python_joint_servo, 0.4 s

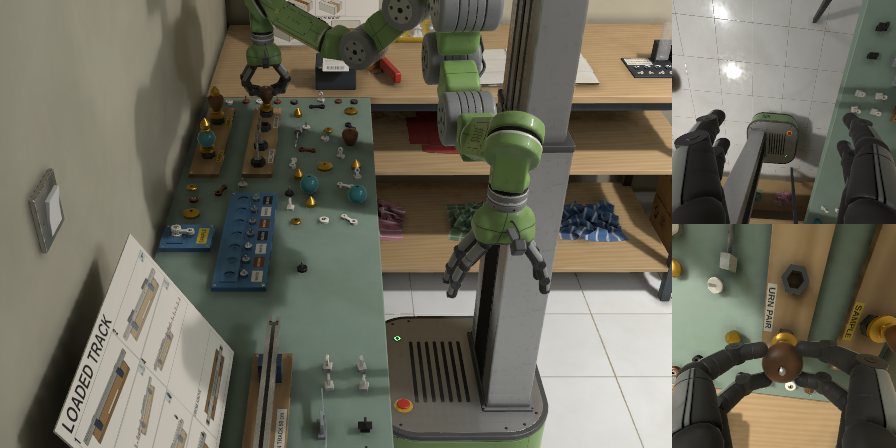R joints 30 24 7 76 129 136 88, 504 -444 74, 0 0 -100, 98 18 0, 26, tips 18 -23 129, 18 19 130, -18 18 129, -18 -21 130. L joints 94 -31 93 55 111 158 -160, 54 564 210, 0 0 -100, 100 7 0, 126, tips 18 74 147, 18 -74 147, -18 -74 147, -18 74 147. Torso joints 743. Base. Camera 305 1602 1016, 0 -83 -56, -100 0 -1
right.servo_j([0.530, 0.420, 0.130, 1.318, 2.247, 2.382, 1.538])
right.gripper.move(0.026)
right.move_thumb(0.018, -0.023, 0.129)
right.move_index(0.018, 0.019, 0.130)
right.move_middle(-0.018, 0.018, 0.129)
right.move_ring(-0.018, -0.021, 0.130)
left.servo_j([1.647, -0.538, 1.617, 0.956, 1.938, 2.766, -2.786])
left.gripper.move(0.126)
left.move_thumb(0.018, 0.074, 0.147)
left.move_index(0.018, -0.074, 0.147)
left.move_middle(-0.018, -0.074, 0.147)
left.move_ring(-0.018, 0.074, 0.147)
torso.move(0.743)
base.move(0.000, 0.000, 0.000)

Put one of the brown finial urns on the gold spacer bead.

right.servo_j([0.530, 0.417, 0.129, 1.322, 2.252, 2.376, 1.542])
right.gripper.move(0.031)
right.move_thumb(0.018, -0.025, 0.129)
right.move_index(0.018, 0.022, 0.130)
right.move_middle(-0.018, 0.021, 0.129)
right.move_ring(-0.018, -0.024, 0.130)
